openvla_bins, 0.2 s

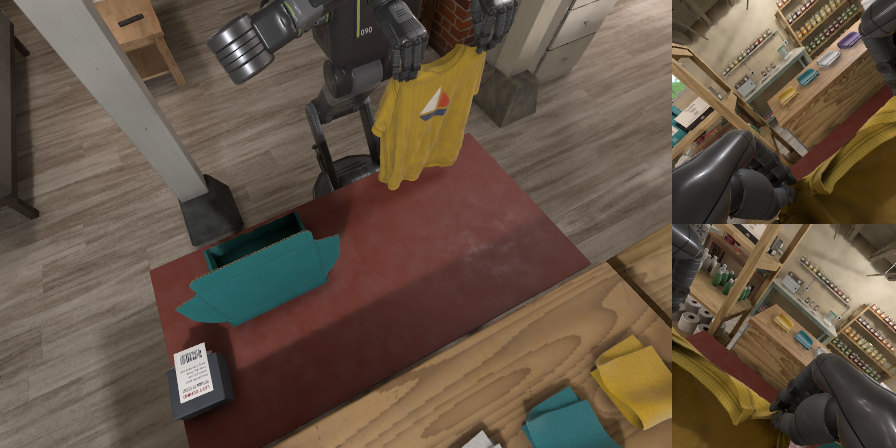R 163 -329 738, 17 64 75, 51 59 -63, 0, tips 14 40 125, 22 49 125, 3 50 125, -13 47 121, -28 49 109. L 330 -405 770, 12 67 74, -29 -69 67, 0, tips 14 -41 125, 21 -52 126, 4 -50 125, -13 -47 122, -28 -49 109. Base. Camera 932, -5 -48 -88

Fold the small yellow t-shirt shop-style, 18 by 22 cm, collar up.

131 140 142 131 126 128 0 128 128 128 128 128 128 128 128 128 128 128 128 128 128 128 131 140 142 133 126 128 0 128 128 128 128 128 128 128 128 128 128 128 128 128 128 128 128 128 128
